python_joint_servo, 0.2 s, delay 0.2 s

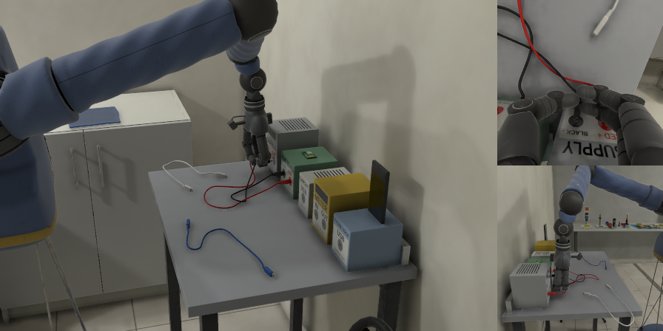R joints 111 7 -118 95 -63 15 88, 768 99 42, 7 -1 -100, 0 100 -1, 0, tips 0 -13 159, 15 3 160, -15 11 161. Torso joints 573. Camera 181 -1455 778, 31 86 -41, 94 -34 0
arm.servo_j([1.945, 0.123, -2.058, 1.662, -1.108, 0.258, 1.528])
arm.gripper.move(0.000)
arm.move_thumb(0.000, -0.013, 0.159)
arm.move_index(0.015, 0.003, 0.160)
arm.move_middle(-0.015, 0.011, 0.161)
torso.move(0.573)

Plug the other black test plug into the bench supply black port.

arm.servo_j([1.943, 0.121, -2.060, 1.644, -1.109, 0.263, 1.515])
arm.move_thumb(0.000, -0.003, 0.154)
arm.move_index(0.015, -0.003, 0.157)
arm.move_middle(-0.015, 0.001, 0.156)
